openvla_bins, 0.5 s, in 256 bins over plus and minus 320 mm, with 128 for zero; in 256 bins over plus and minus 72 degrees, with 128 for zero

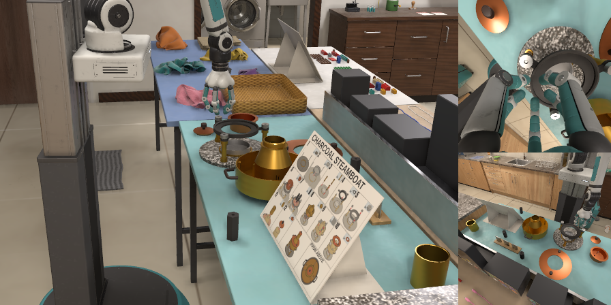R -36 -160 2119, -2 92 40, 31 38 -87, 36, tips 0 -26 147, 25 -9 147, 16 20 146, -15 21 147, -25 -8 147. Base. Camera 847, 2 -92 -39

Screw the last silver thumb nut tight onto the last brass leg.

131 135 108 130 47 93 57 128 128 128 128 128 128 128 128 128 128 128 128 128 128 128 128 128 128
